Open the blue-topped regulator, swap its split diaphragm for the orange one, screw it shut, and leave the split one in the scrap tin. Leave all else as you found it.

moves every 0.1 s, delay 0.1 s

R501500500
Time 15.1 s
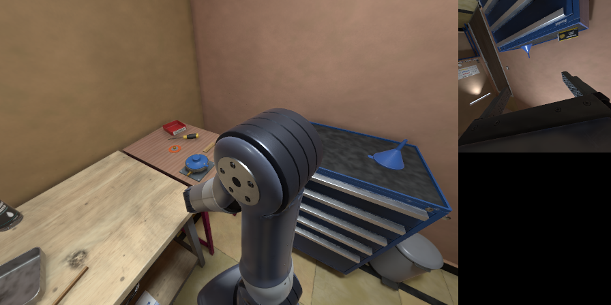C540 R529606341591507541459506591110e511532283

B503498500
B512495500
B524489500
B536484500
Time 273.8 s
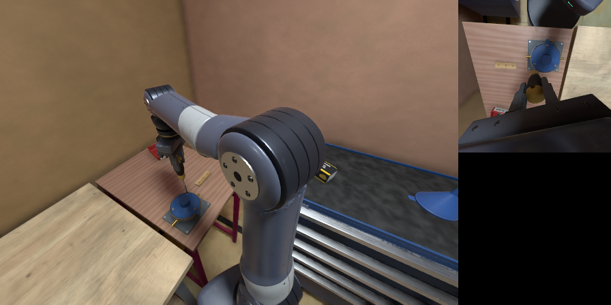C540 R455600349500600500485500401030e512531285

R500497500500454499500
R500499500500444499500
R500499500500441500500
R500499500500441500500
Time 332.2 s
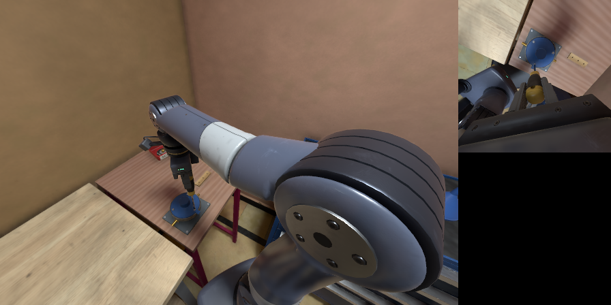C540 R466600331500600501485499599030e525529270

R500504500499559501500
R500504500499559501500
R500504500499561501500
R500504500499561501500
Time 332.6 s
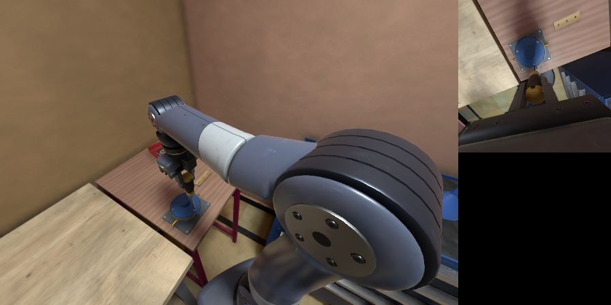C540 R466600331500600501566499575030e525529270

R500504500499560501500
R501504500499559501500
R501504500499559502500
R501504500499560501500
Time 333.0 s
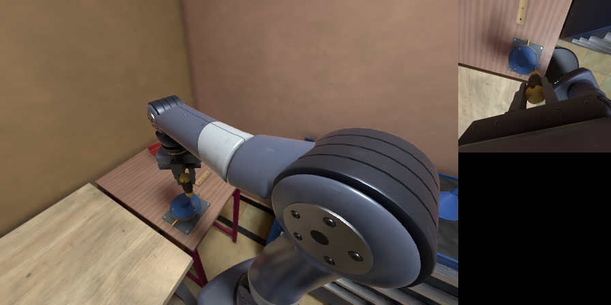C540 R466600331500600501600500496030e525529270

R500504500499559501500
R500504500499559501500
R501504500499559501500
R501504500499561502500
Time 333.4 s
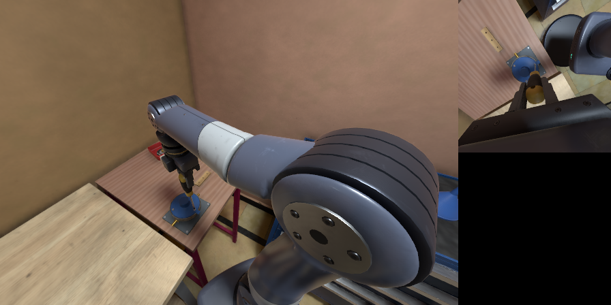C540 R466600331501600501561500420030e525529271

R501504500499556501500
R500504500499535501500
hold
hold
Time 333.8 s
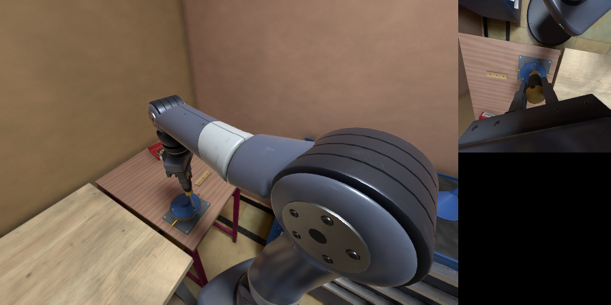C540 R466600332500600500491500400030e525529271

hold
R500499500
R500495500500497500500
R500494500500476500500
R501497500500454500500
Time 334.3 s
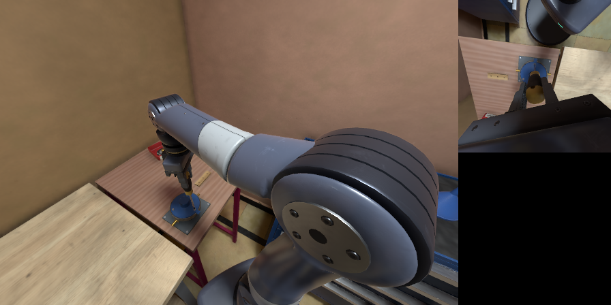C540 R466599331500600500491500400030e525529270

R501499499500443499500
R500500499500441499500
R500500500500442499500
R501500500500442499500
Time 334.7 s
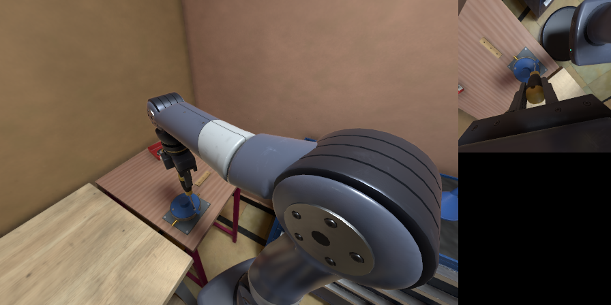C540 R466598331500600500564500423030e525529270

R501499500500442499500
R501499499500441499500
R501500499500442499500
R501500500500441499500
